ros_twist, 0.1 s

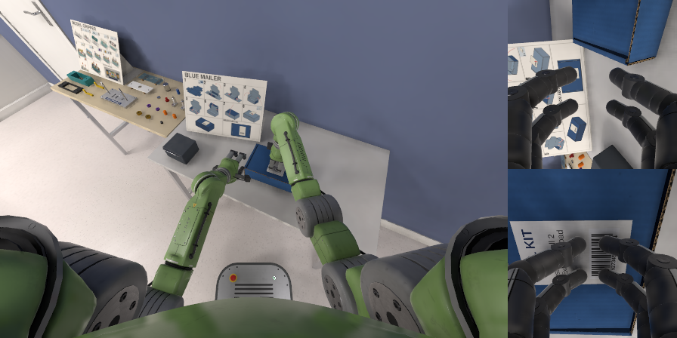R 559 -104 86, 1 0 -100, -94 34 -1, 11, tips 18 -13 146, 18 14 147, -18 14 146, -18 -14 146. L 533 62 150, 76 -28 -59, -55 20 -81, 30, tips 18 23 147, 18 -23 147, -18 -22 147, -18 23 147. Base. Head 0 58. Camera 99 1 790, 53 0 -85, 0 -100 0

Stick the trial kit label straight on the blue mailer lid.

right_twist: {linear: {x: -0.002, y: -0.001, z: 0.050}, angular: {x: -0.01, y: -0.04, z: 0.04}}
right_gripper: {position: 0.013}
right_thumb: {thumb_x: 0.000, thumb_y: 0.000, thumb_z: 0.000}
right_index: {index_x: 0.000, index_y: 0.000, index_z: 0.000}
right_middle: {middle_x: 0.000, middle_y: 0.000, middle_z: 0.000}
right_ring: {ring_x: 0.000, ring_y: 0.000, ring_z: 0.000}
left_twist: {linear: {x: 0.000, y: 0.000, z: 0.000}, angular: {x: 0.00, y: 0.00, z: 0.00}}
left_gripper: {position: 0.030}
left_thumb: {thumb_x: 0.000, thumb_y: 0.000, thumb_z: 0.000}
left_index: {index_x: 0.000, index_y: 0.000, index_z: 0.000}
left_middle: {middle_x: 0.000, middle_y: 0.000, middle_z: 0.000}
left_ring: {ring_x: 0.000, ring_y: 0.000, ring_z: 0.000}
cmd_vel: {linear: {x: 0.000, y: 0.000}, angular: {z: 0.00}}
head: {pan: 0.00, tilt: 0.00}
